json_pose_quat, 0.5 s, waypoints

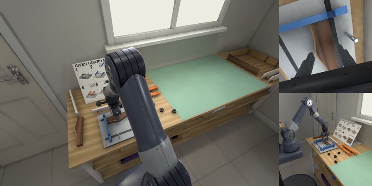R 513 53 832, 0 0 -100, 100 0 0, 58. Base. Camera 15 119 1524, 64 -30 -71, -42 -91 0
{"arm": {"position": [0.513, 0.053, 0.832], "rotation": [0.002, 0.709, 0.706, 0.000], "gripper": 0.058}, "base": [0.000, 0.000, 0.000]}

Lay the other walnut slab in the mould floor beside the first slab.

{"arm": {"position": [0.531, 0.150, 0.869], "rotation": [-0.001, 0.481, 0.877, -0.001], "gripper": 0.063}}
